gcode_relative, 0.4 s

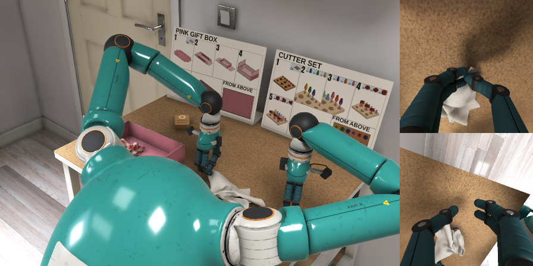R 390 -168 100, -1 0 -100, -94 -33 1, 29, tips 0 -23 145, 12 22 147, -12 22 146. L 423 140 48, -1 0 -100, 100 -1 -1, 0, tips 0 4 142, 12 -6 145, -12 -6 145. Base. Camera -496 -550 897, 67 53 -53, 62 -78 0

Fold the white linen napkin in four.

T1 G91 G1 X0.4 Y2.2 Z2.9 A2.0 B0.3 C-0.7 S30.6
T1 M100 (thumb) 0.0 -1.1 0.0
T1 M100 (middle) 0.0 0.9 -0.1
T2 G91 G1 X-0.1 Y-4.7 Z10.2
